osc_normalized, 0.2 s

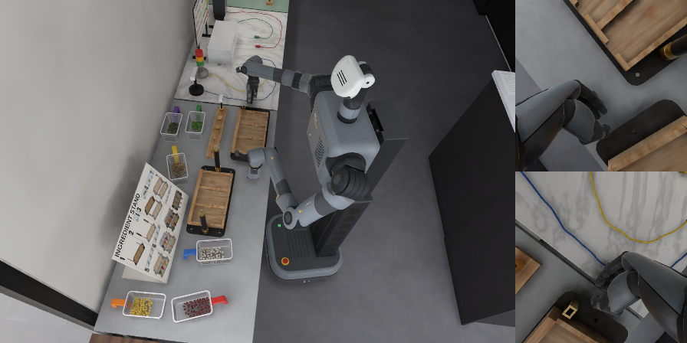R 302 -654 47, 14 75 -65, -13 -63 -76, 20, tips 17 29 124, 25 65 125, 6 65 124, -13 40 67. L 334 -197 40, -18 -74 -65, -15 -63 76, 20, tips 17 -29 124, 25 -65 125, 6 -65 125, -13 -40 67. Base. Camera 488 742 1462, -10 -54 -84, -99 12 5

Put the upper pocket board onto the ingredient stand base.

[0.008, 0.034, -0.009, 0.001, -0.015, -0.036, 0.58, 0.000, 0.000, 0.000, 0.000, 0.000, 0.000, 0.000, 0.000, 0.000, 0.000, 0.000, 0.000, -0.006, -0.019, -0.002, 0.001, 0.002, 0.014, 0.58, 0.000, 0.000, 0.000, 0.000, 0.000, 0.000, 0.000, 0.000, 0.000, 0.000, 0.000, 0.000, 0.000, 0.000, 0.000]
